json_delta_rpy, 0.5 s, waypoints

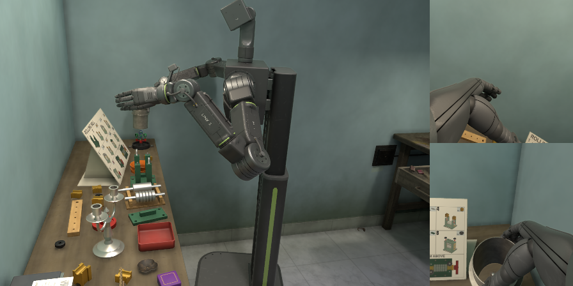R 589 -362 213, 13 59 -80, 98 -21 0, 78, tips 13 -11 103, 18 79 105, 3 80 105, -10 83 102, -23 76 91. L 421 359 444, 63 -71 -31, -75 -67 1, 81, tips 13 10 103, 18 -89 104, 3 -90 105, -11 -90 102, -24 -88 86. Base. Camera 103 1464 689, 4 -94 -33, -100 -6 5

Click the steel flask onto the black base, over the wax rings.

{"right": {"position": {"x": 0.6, "y": 1.1, "z": -47.4}, "rotation": {"roll": -2.1, "pitch": 0.8, "yaw": 0.0}, "grip": 0.77, "thumb": {"thumb_x": 0.4, "thumb_y": 26.0, "thumb_z": 4.1}, "index": {"index_x": -0.5, "index_y": -18.2, "index_z": 0.0}, "middle": {"middle_x": 0.3, "middle_y": -7.9, "middle_z": -0.9}, "ring": {"ring_x": 0.2, "ring_y": -3.6, "ring_z": 0.4}, "little": {"little_x": 0.2, "little_y": -0.1, "little_z": 0.3}}, "left": {"position": {"x": -0.1, "y": 0.1, "z": 0.0}}, "base": {"forward": 0.0, "left": 0.2, "turn_left": 0.0}}
